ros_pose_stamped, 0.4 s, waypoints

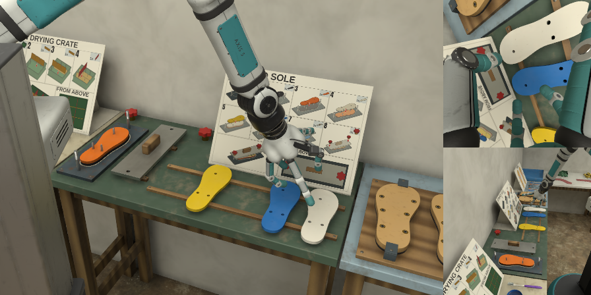R 300 -597 125, 20 -46 -86, 26 87 -41, 80, tips 0 -48 146, 113 -37 129, 28 39 147, -28 39 146, -113 -36 129. Base. Camera -644 -378 767, 85 -3 -52, -2 -100 1
pose: {position: {x: 0.3003, y: -0.5971, z: 0.1251}, orientation: {x: 0.106, y: 0.959, z: -0.228, w: 0.127}}
gripper: {position: 0.0795}
thumb: {thumb_x: 0.0000, thumb_y: -0.0478, thumb_z: 0.1464}
index: {index_x: 0.1130, index_y: -0.0367, index_z: 0.1290}
middle: {middle_x: 0.0279, middle_y: 0.0385, middle_z: 0.1467}
ring: {ring_x: -0.0281, ring_y: 0.0389, ring_z: 0.1465}
little: {little_x: -0.1130, little_y: -0.0364, little_z: 0.1291}
base: {forward: 0.0000, left: 0.0000, turn_left: 0.000}

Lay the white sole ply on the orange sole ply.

pose: {position: {x: 0.2693, y: -0.6547, z: 0.0613}, orientation: {x: 0.110, y: 0.993, z: -0.029, w: 0.015}}
gripper: {position: 0.0799}
thumb: {thumb_x: 0.0000, thumb_y: -0.0472, thumb_z: 0.1463}
index: {index_x: 0.1129, index_y: -0.0368, index_z: 0.1291}
middle: {middle_x: 0.0279, middle_y: 0.0383, middle_z: 0.1467}
ring: {ring_x: -0.0274, ring_y: 0.0384, ring_z: 0.1465}
little: {little_x: -0.1127, little_y: -0.0362, little_z: 0.1296}
